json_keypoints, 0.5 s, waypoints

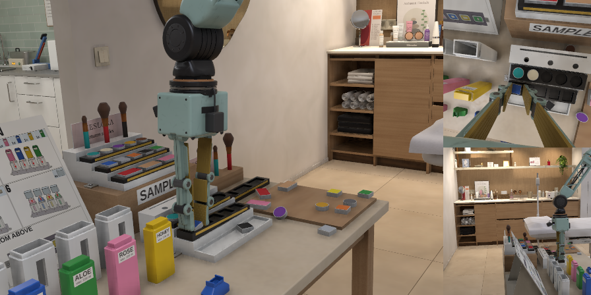R 736 45 71, 0 10 -100, 1 -100 -10, 34. Camera 92 798 455, 58 -77 -25, -81 -59 -5
{"arm": {"points": [735.9, 33.7, 190.4, 735.6, 71.8, 73.5, 736.0, 18.5, 68.3]}}

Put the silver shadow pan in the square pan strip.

{"arm": {"points": [690.9, -9.9, 211.5, 681.4, 27.7, 94.1, 699.6, -28.9, 89.6]}}
